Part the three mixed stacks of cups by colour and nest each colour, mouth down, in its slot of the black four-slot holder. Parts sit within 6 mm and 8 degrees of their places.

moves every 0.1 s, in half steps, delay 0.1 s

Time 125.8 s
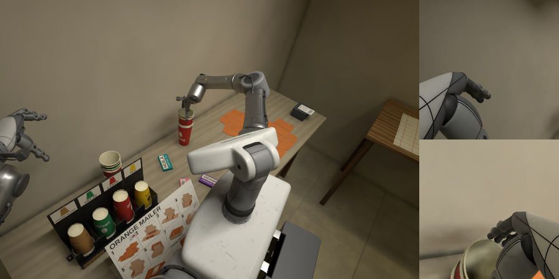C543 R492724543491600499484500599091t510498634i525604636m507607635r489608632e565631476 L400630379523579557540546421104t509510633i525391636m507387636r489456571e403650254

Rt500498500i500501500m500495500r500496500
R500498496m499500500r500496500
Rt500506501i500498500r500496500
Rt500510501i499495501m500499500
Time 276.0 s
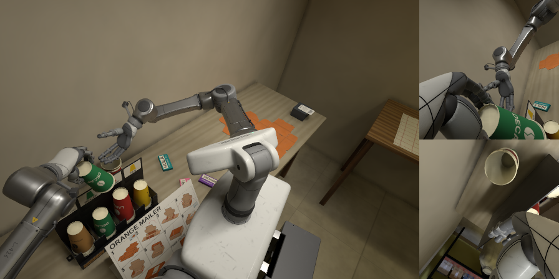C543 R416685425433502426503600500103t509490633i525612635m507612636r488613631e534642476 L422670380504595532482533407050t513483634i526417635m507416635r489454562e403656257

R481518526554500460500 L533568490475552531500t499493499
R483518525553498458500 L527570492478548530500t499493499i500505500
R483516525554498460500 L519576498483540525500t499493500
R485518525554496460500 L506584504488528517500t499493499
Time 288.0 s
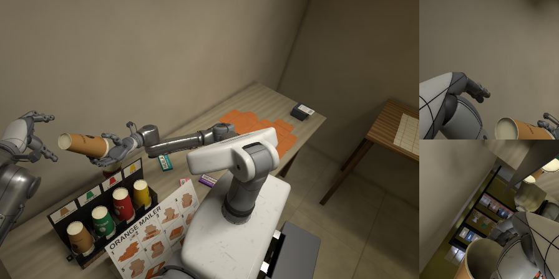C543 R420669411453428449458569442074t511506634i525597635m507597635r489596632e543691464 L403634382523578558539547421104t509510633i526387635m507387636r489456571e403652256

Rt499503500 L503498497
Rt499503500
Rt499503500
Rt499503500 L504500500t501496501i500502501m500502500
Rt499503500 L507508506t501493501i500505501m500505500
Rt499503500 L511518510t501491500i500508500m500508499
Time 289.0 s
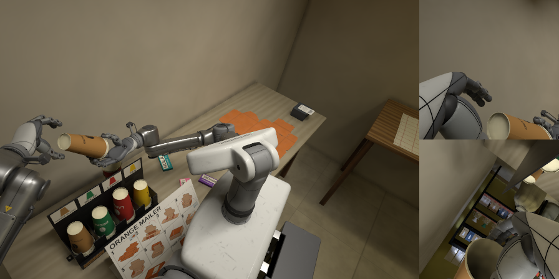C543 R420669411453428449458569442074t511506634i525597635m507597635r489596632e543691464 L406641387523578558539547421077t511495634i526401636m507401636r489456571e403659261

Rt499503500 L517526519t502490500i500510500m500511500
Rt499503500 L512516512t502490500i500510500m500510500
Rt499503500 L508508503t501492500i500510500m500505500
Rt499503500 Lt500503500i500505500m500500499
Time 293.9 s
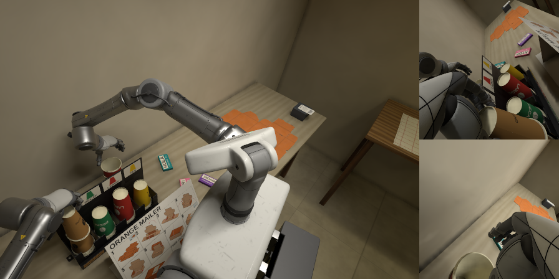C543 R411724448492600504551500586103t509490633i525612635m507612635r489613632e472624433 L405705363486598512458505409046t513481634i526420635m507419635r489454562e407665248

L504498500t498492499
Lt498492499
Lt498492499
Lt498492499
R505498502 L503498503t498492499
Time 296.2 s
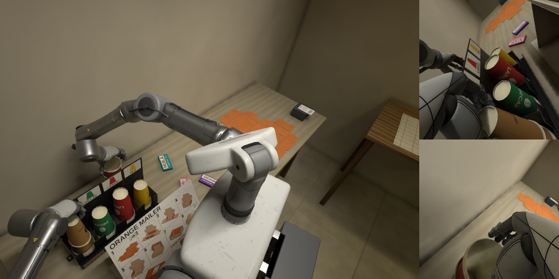C543 R411739448493600505551499586103t509490633i525612635m507612635r489613632e469636431 L400733368486599510458504409046t513482634i526420636m507418635r489454562e411681255

L502548499t497491499
L504534498t497490499m500504499
L502522499t498489498i499504499
L503512501t498489498
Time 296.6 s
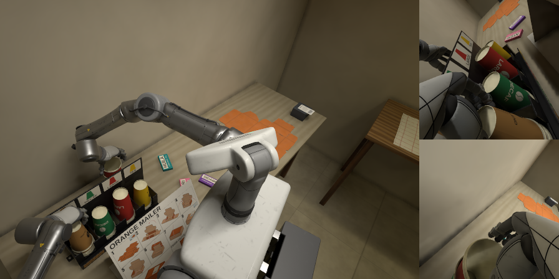C543 R411739448493600505551499586103t509490633i525612635m507612635r489613632e469636431 L400743367486598510458504409051t513485634i526419636m507417635r489454562e413685255

Lt498489498
Lt498489499
Lt498488499
Lt498488499
Rt500503501i500497501m500497500r500497500 Lt499494500i500503500m500503500
R504500498498500501500t501506501i500493501m500493500r500494500 L502500499t500500499i501500500m500501500
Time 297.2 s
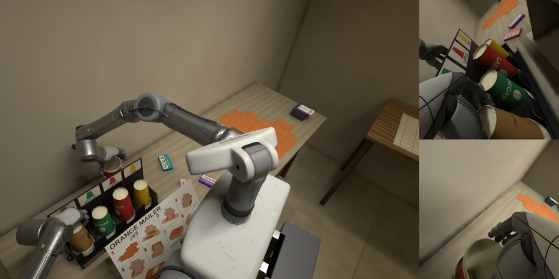C543 R411739448493600505551499586103t509490633i525612635m507612635r489613632e469636431 L400744368486598510458503409052t513485634i526418636m507416635r489454562e413685256

R504502498t501509500i500491500m500490500r500491500 Lt500501500i500499500m500499500
Rt502510500i500490499m500490500r500490500
Rt500501500i500501500m500499500r500495500 L503496501i499499500m500499500
Rt499504501i500500501m500501500r500498500 L504494500t500501500i500498500m500499500
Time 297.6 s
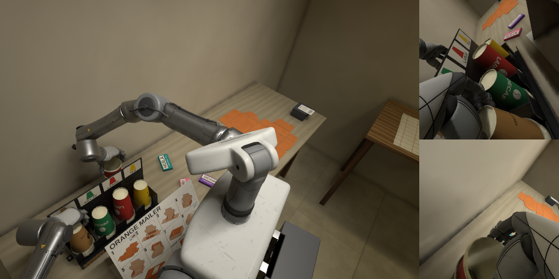C543 R411739448492600504551500586087t510499634i525602635m507602635r489601632e469636431 L400744367486598510458504409055t512488634i526417636m507415636r489454562e413685255

Rt500505501 L504480500t499504500i500495500m500495500
Rt500506501i500496500m500498500r500498500 L504460500t499507500i500490500m500492500r500501504
Rt500505500m500497500 L504442500t499509500i499488500m500490500r500501506
Rt499505500 L507430497t499505500r500501506
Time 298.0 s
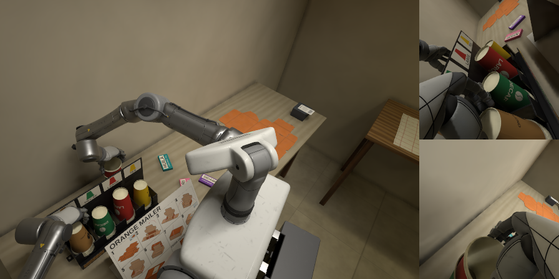C543 R411739448492600504551500586086t510500634i525603636m507603635r489600632e469636431 L401738368486598510458504409068t511493634i526409636m507408636r489455564e412682255

Rt499505500m500497500r500498500 L510430493t500501500r500501505
Rt500506500i500496500m500497500r500497500 L512442492e487466495
Rt499506500m500497500 L510464493
R502496499t499507500m500496500r499500500 L507484497r500500501
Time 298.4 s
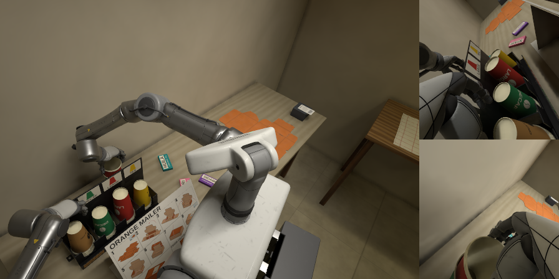C543 R411739448492600504551500586084t510501634i525601635m507601635r489598632e469636431 L402726366486598510458504409076t511496634i525403636m507403636r489456570e409675252

R503490501t499507501m500497500
R503480501t499506501i499497501 L503498501
R504464500t499506501
R504446500t499506500r501500500
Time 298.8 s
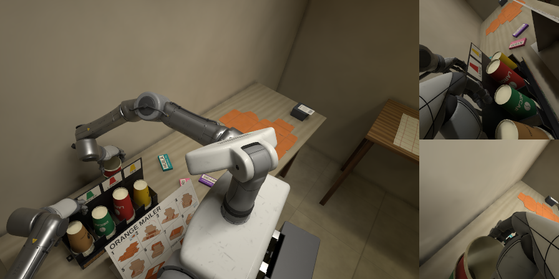C543 R411737448492600504551500586083t511501634i525602636m507601635r488599632e470633432 L402725366486598510458503409076t511495634i525403636m507403636r489456571e409675252

R503440501t499506500i500496500
R502450499t499506500
R502468499t499506500
Rt499506500
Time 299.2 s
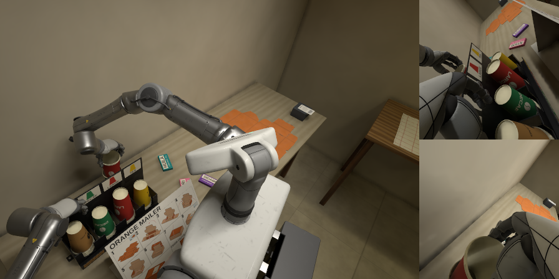C543 R411726448492600504551500586083t511502634i525601635m507601635r489599632e472626433 L402725366486598510458504409076t511495634i525403636m507403636r489456571e409675252

R503496501t499506501
Rt499506501
Rt498506501
R504490500t498506500 L505490498t499504500i500496500m500496500
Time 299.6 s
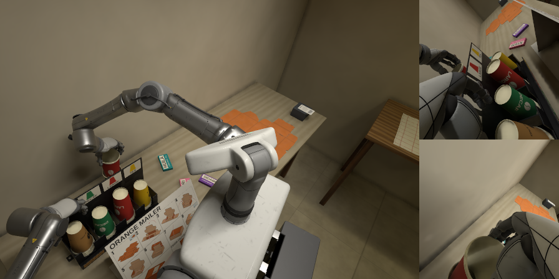C543 R411725448492600504551500586083t511501634i525601635m507601635r489599632e472625433 L402725366486598510458504409076t511495634i525403636m507403636r489456571e409675252

R504478500t498506500 L507478497t499507500i500492500m500492500
R504456498t498506500 L511454495t498510500i500490500m500490500
R504430498t498506500 L516426491502498499500t498510499i500490499m500489499
R503402501t498506500 L516400491505494496500t499507499i500495500m500492500
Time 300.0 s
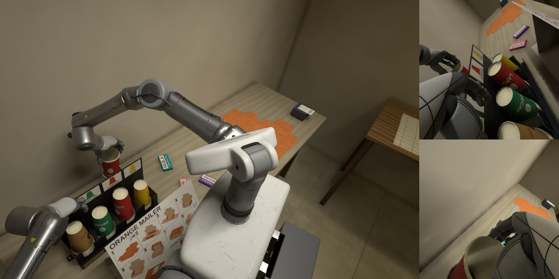C543 R411719448492600504551500586083t511502634i525601635m507601635r489599632e473619434 L403718365486598511458504409096t509505634i526393636m507393636r489456571e408671250

R504384500t498506501 L514382496508488488500i500497499
R503372501t498506501 L505372506511482482500
R503370501499500498500t498506500 L497370517517474475500
R504380500496500500500t498506500 L490372522520470471500i500499500
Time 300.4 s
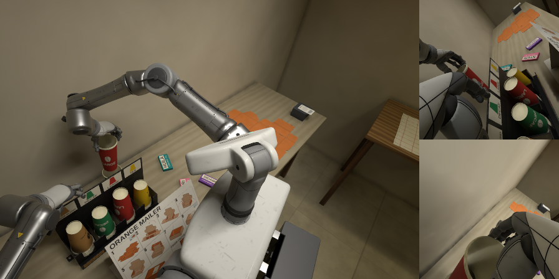C543 R411695448492600504551500586083t511502634i525601635m507601635r489599632e479604434 L405694365494598516469513406104t509510633i526388635m507387636r489456571e406661248

R505394498489502505500t498506500 L489372525523468470500
R507418492479502512500t498505500e537460518 L489370525523466470500
R511444486468502517500t497505500 L489370525523466468500
R516470482456502524500t498507500i500496501m500496500 L492372526523466468500e492468510
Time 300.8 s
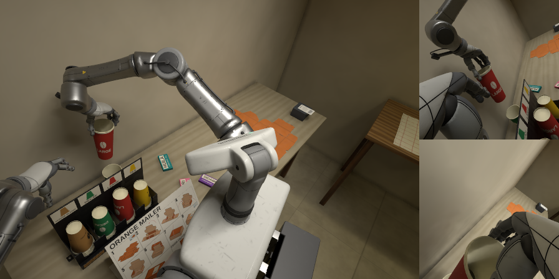C543 R411675446487599494551512585082t511502634i525601635m507601635r489599632e488594439 L403667371510594532497532405104t509510633i526388635m507387636r489456571e405654248

R519486478447502529500t498507500i500495501 L490372526523466470500
R520498477444504532500t497507500 L492380526524468471500
R520502476442504533500t497507500 L493392523521470473500
R516502473441504534500t497507500i499496500 L495416518517476479500
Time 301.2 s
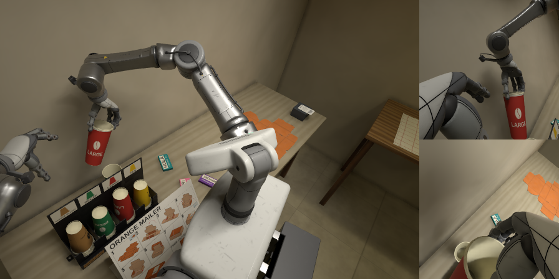C543 R413672440469588465547546575081t511502634i525600636m507600635r489599632e500596451 L401644376520586548523543413104t509510633i526388635m507387636r489456571e404649250

R515502471441504534500t497507500 L499440512511484486500
R517504470443502535500t497507500 L500468504507492492500
R516504468444502536500t497507501e572574557
R516506467442504537500t497507501e569582550
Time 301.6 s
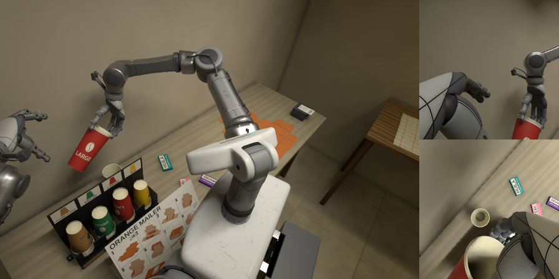C543 R415671432448553433530585544081t511502634i525600635m507600635r489599632e521611468 L400630379523578558540547421104t509510633i526388635m507387636r489456571e403647252

R516506467441504536500t497507501
R516508467444504536500t497507500m501497500
R513508466444504536500t497507500 L502498499
R511508462442502537500t497507500
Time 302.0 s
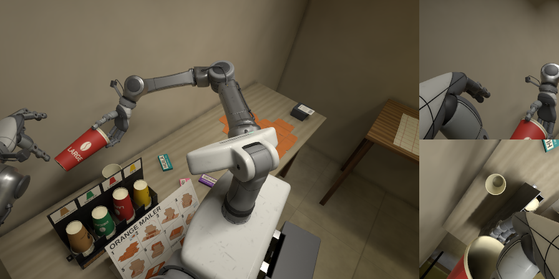C543 R417670425438509422506600506081t511502634i525600635m507600635r489599632e534630475 L400630379523578558539547421104t509510633i526388635m507387636r489456571e403647252

R511508462443504539500t497507500m500497500
R510510460445504538500t496507500
R510510460445504538500t496506500
R510508460447504537500t496506500
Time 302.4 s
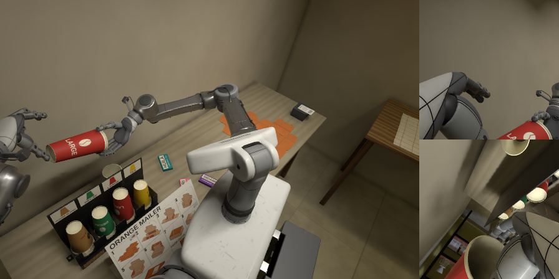C543 R418669418439469427483595473081t511503634i525600635m507600635r489599632e540652476 L400630379523578558539547421104t509510633i526388635m507387636r489456571e403647253

R508506464452504535500t496506500
R506504471462504528500t496506500e503630448
R504504480473504519500t496506500
R503504488484502509500t496506500
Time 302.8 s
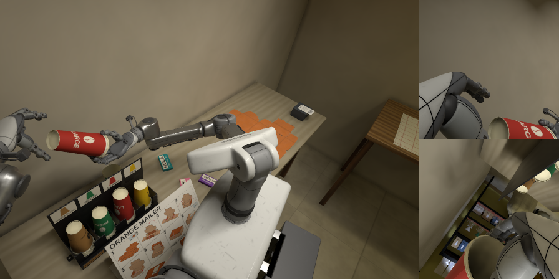C543 R420669412450432446460573445081t511503634i525600635m507599635r489599632e543687466 L400630379523578558539547421104t509510633i526388635m507387636r489456571e403647253

R504502494t496506500
Rt496506500i500496501
Rt496506500
Rt496506500
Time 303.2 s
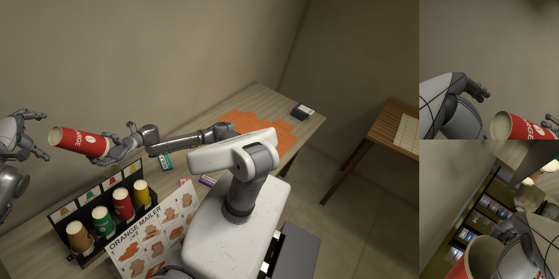C543 R420669411452429449458570442081t511503634i525600636m507599635r489599632e543689465 L400630379523578558539547421104t509510633i526388635m507387636r489456571e403647253

Rt496506500
Rt496507500
R501498497t496507500 L503498497
Rt496506500
Rt496506500 L503498497
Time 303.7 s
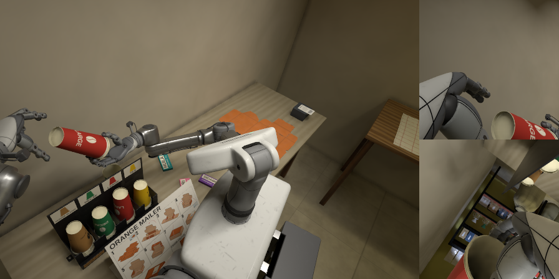C543 R420669411452429449458570442080t511503634i525600636m507599635r489599632e543689465 L400630379523578558539547421104t509510633i526388635m507387636r489456571e403647252

R503498497t496506500
Rt496506500
Rt496506500
Rt496506500
Rt496506500 L503502503t501495501i500505501m500503500
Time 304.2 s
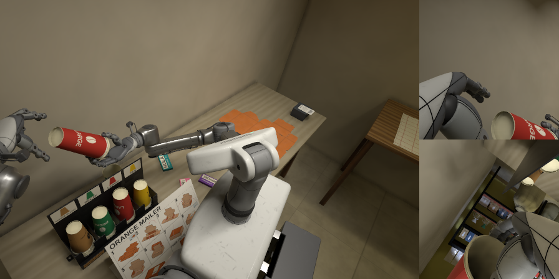C543 R420669411452429449458570442080t511503634i525600636m507599635r489599632e543690465 L400630379523578558539547421104t509510633i526388635m507387636r489456571e403647252

Rt496506500 L504508514498504501500t501492501i500509501m500507500
Rt496506500 L505518526496508502500t502490500i500511500m500510499
Rt496506500 L508526536496510502500t502490500i500510500m500510500
Rt496506500 L513532538499510503500t502491500i500509500m500510500
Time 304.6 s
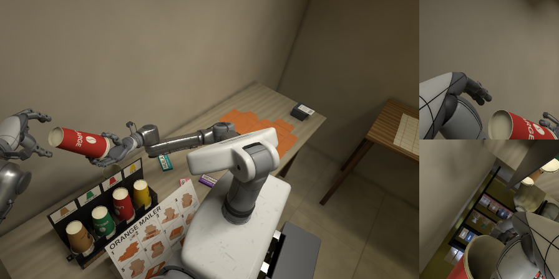C543 R420669411452429449458570442080t511503634i525600636m507599635r489599632e543690465 L401634384525580555535546418083t511498634i525401636m507398635r489456571e402648257

Rt496507500 L519534531t502490500i500510500m500510500
Rt496507500 L521530521t502490500i500510500m500511500
Rt496506500 L517520514500500500500t502490500i500510500m500511500
Rt495506500 L512512508t501497500i500504500m500505500
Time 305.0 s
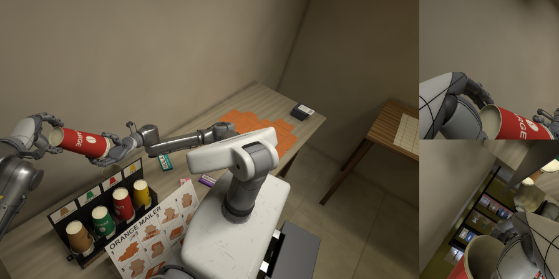C543 R420669411452429449458570442080t511503634i525600636m507599635r489599632e543690465 L404640389526580555533546417059t512487634i526413636m507411635r489456571e401653262

Rt495506500 Lt500499500i500500499m500500499
Rt495506500 L504502500t500494500i500501500m500501500r500500498
Rt495506500i500497500 L502500499t500492500i500502500m500502500r500500497
Rt495506500 Lt500492500i500504500m500504500r500500497
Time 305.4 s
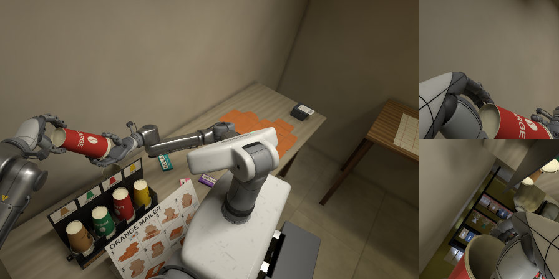C543 R420669411452429449458570442080t511503634i525599636m507599635r489599632e543690465 L405641390526580554533546417059t512486634i526412636m507410635r489456569e401653262

Rt495506500 Lt500493499i499505499m500505499r500500497
Rt495506500 Lt500493499r500500497
Rt495506500 Lt500493500r500500497
Rt495506500 Lt500492500i500504500m500503500r500499497
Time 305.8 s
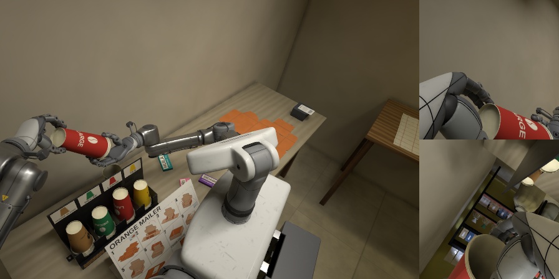C543 R420669411452429449458570442080t511503634i526599636m507599635r489599632e543690465 L405641390526580554533546417058t512487634i525414635m507412635r489456565e401653262

Rt495506500
Rt495506500
R501494497499500503500t497503500i500498500m500499500 L502494499t500493499r500499498
R497490499497500503500t500501500i500499500m500499500 L503486501497500503500
R493480499494500505500t500499500i500501500m500501500r500501500 L501472506494500505500
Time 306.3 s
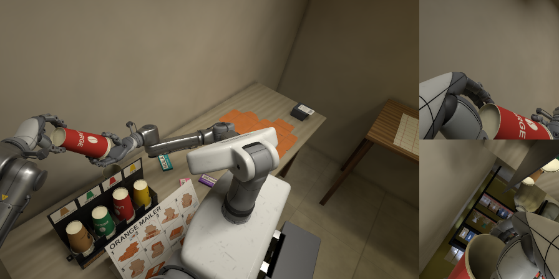C543 R420669411453428449458569441081t511503634i526600635m507599635r489599632e543690464 L405640390526580554533546417058t512487634i526413635m507411635r489455562e401653262

R488468499489500509500 L501454513489500509500
R486460498486500513500t500499500i500501500m500501500r500502500 L501442517485500511500
R481454498482500515500t500499500i500501500m500501500r500502500 L500432520484500514500
R481450498482502513500t499496500i500504500m500504500r500505500 L498430521482500515500
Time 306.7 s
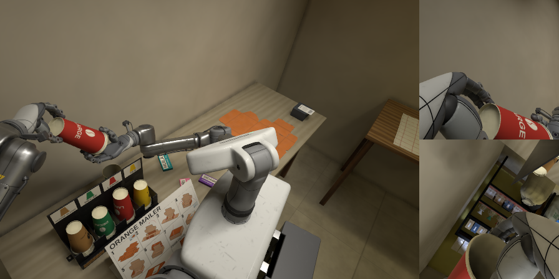C543 R416661411459420456453559435084t510501634i526602635m507601635r489600632e537695460 L404629393519587546529540413058t512487634i526413635m507412635r489455562e399640270

R481452498483502512500t499494500i499506500m500506500r500506500 L499434518484500514500
R486460498487500510500t499496500i499504500 L502446514488500512500
R489472496491500509500t500499500i499501500m499502500 L502460508491500509500
R496482495494500505500i500499500 L502472504
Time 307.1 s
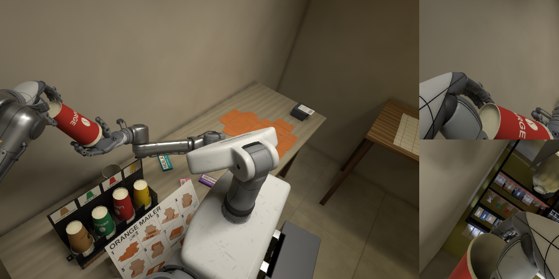C543 R413652411465413465448549430095t510495634i525608635m507606635r489606632e531699456 L403619397512592537526533409058t512487634i526413635m507412635r489455562e400627279

L499482498499498503500
R501496497i500499500 L497482493
L494474487
L493468485
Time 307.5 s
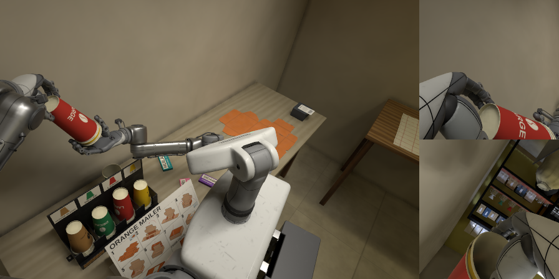C543 R413651411466412466448548429094t510496634i525606635m506606635r489606632e530700455 L402614396511593536526533409057t513486634i526414635m507412635r489455562e400624279

L493468485
L494472487t500492500i499505500m500504500
L495478489
L498486492
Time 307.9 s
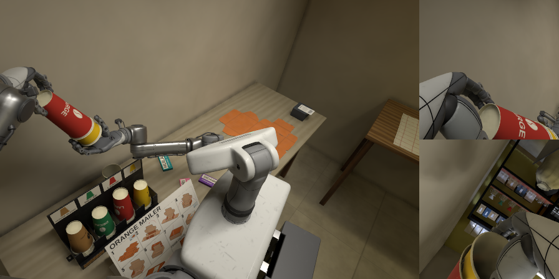C543 R413651411466412466448548429094t510496634i525606635m506606635r489606632e530700455 L400609394511593537526533409056t513486634i525414636m507413636r489455562e401621279

hold
Lt500492499m500503499
hold
hold
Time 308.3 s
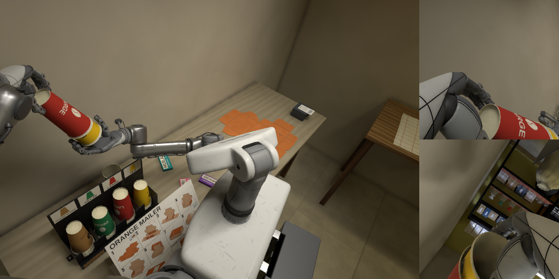C543 R413651411466412466448548429094t510496634i525606635m506606635r489606632e530700455 L400608393510593537526533409054t513485634i525415636m507414635r489455562e401621279

Lt500493499
Rt501503500i500496500m500497500r500498500 Lt500493499
Rt501507500i500493500m500493500r500494500 Lt500494500
Rt502509500i500498500m500490500r500491500 Lt499494500
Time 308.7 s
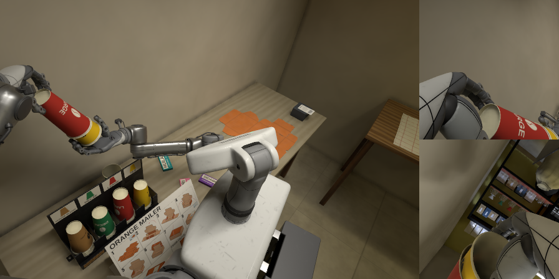C543 R413651411466412466448548429088t510499634i525602635m506603635r489603632e530700455 L400608393510593537526533409053t513484634i525415636m507414635r489455562e401621279

Rt500498500i500502500m500490500r500490500 Lt499494500
Rt500502500i500496500m500501500r500495500 Lt500492499i500505499m500504499
Rt500508501i500493501m500501500 Lt499492499
Rt501511501m500502500 Lt499492499m500504500
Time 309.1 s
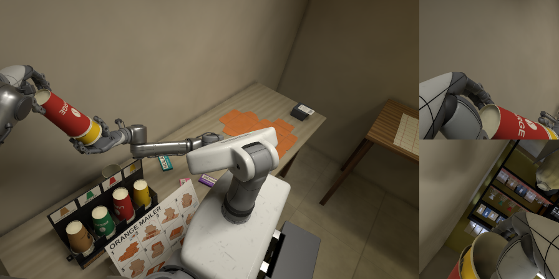C543 R413651411466412466448548429082t511501634i525600635m506599635r489595632e530700455 L400608393510593536526533409053t513484634i526416635m507414635r489455562e401621279

Rt500509501i499495501m500498500r500499500 Lt499492499i500504500
R504500498t500507500i499494500 L501492497t499492499
R504502498t499506500 L499486494t499492499
R504506500t499505500 L497476488t499493499
